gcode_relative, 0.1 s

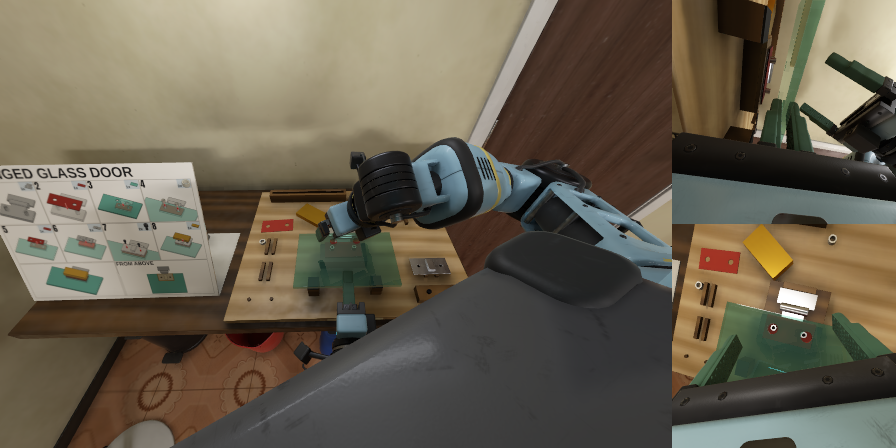R 433 -200 1003, 50 0 -87, -1 -100 0, 110. L 348 -160 944, 89 -45 -1, 1 0 100, 8. Base. Head -27 48. Camera 157 -36 1365, 60 -30 -74, -45 -89 0

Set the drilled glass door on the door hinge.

T2 G91 G1 X0.0 Y0.0 Z0.0 A0.0 B0.0 C0.0 S0.3
